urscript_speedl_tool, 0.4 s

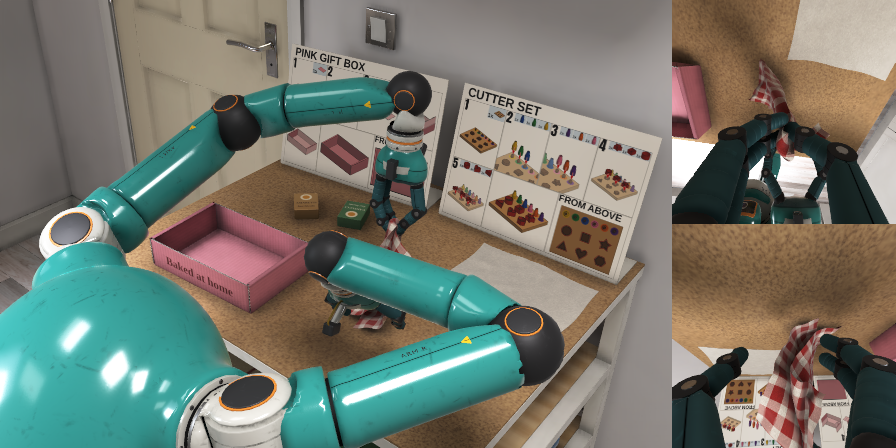R 63 792 995, 30 82 49, -86 0 52, 79, tips 0 -49 146, 12 47 147, -12 47 147. L 105 694 1113, -5 100 -6, 84 0 -54, 0, tips 0 9 145, 12 -3 146, -12 -4 147. Base. Camera 897, 0 53 85, 100 0 0

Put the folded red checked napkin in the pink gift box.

speedl(in_tool([-0.045, -0.012, -0.039, -0.15, -0.19, -0.17]), a=5) # right
rq_move(73) # right
set_thumb([0.000, -0.012, 0.000]) # right
set_index([0.000, 0.012, 0.000]) # right
set_middle([0.000, 0.012, 0.000]) # right
speedl(in_tool([0.000, 0.000, 0.000, 0.00, 0.00, 0.00]), a=5) # left
rq_move(255) # left
set_thumb([0.000, 0.000, 0.000]) # left
set_index([0.000, 0.000, 0.000]) # left
set_middle([0.000, 0.000, 0.000]) # left
set_base([0.000, 0.000, 0.000])
